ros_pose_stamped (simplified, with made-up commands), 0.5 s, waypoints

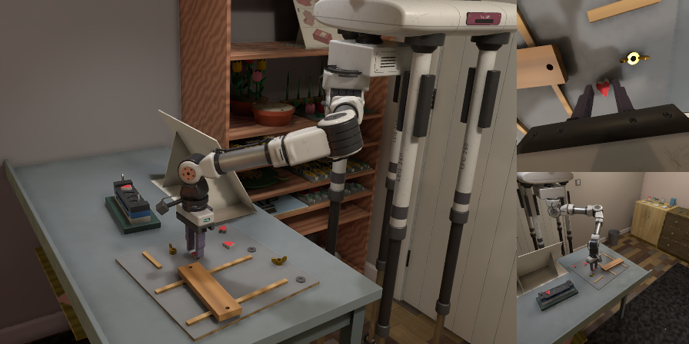R 735 69 35, 0 0 -100, 18 -98 0, 34. Base. Camera 1135 1133 677, -45 -82 -35, -88 47 3
pose: {position: {x: 0.7349, y: 0.0685, z: 0.0349}, orientation: {x: 0.996, y: 0.091, z: 0.000, w: 0.001}}
gripper: {position: 0.0342}
base: {forward: 0.0000, left: 0.0000, turn_left: 0.000}

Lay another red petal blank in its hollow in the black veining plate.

pose: {position: {x: 0.7347, y: 0.0679, z: 0.0245}, orientation: {x: 0.996, y: 0.091, z: 0.000, w: 0.001}}
gripper: {position: 0.0265}
base: {forward: 0.0000, left: 0.0002, turn_left: 0.000}
